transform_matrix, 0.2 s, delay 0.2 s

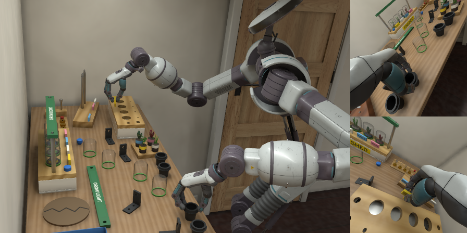R 811 -110 1016, 1 0 -100, 95 31 1, 4, tips 22 46 153, 33 72 154, 9 70 155. L 338 563 918, 0 0 -100, -99 13 0, 42, tips 22 -26 153, 34 -89 154, 9 -88 154. Base. Camera 326 1684 1732, 8 -92 -39, -99 -13 9
right matrix: -0.305 0.952 0.013 0.811 0.952 0.305 0.004 -0.110 0.000 0.014 -1.000 1.016; gripper: 0.004; thumb: 0.022 0.046 0.153; index: 0.033 0.072 0.154; middle: 0.009 0.070 0.155
left matrix: -0.132 -0.991 0.002 0.338 -0.991 0.132 -0.003 0.563 0.003 -0.002 -1.000 0.918; gripper: 0.042; thumb: 0.022 -0.026 0.153; index: 0.034 -0.089 0.154; middle: 0.009 -0.088 0.154
base: 0.000 0.000 0.000

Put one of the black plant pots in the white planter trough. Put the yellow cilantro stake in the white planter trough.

right matrix: -0.380 0.925 -0.001 0.710 0.925 0.380 0.004 -0.088 0.003 0.001 -1.000 1.014; gripper: 0.000; thumb: 0.023 0.057 0.149; index: 0.032 0.066 0.152; middle: 0.008 0.065 0.153
left matrix: -0.132 -0.991 0.000 0.338 -0.991 0.132 -0.003 0.563 0.003 0.000 -1.000 0.918; gripper: 0.027; thumb: 0.022 -0.036 0.151; index: 0.033 -0.084 0.154; middle: 0.009 -0.084 0.153
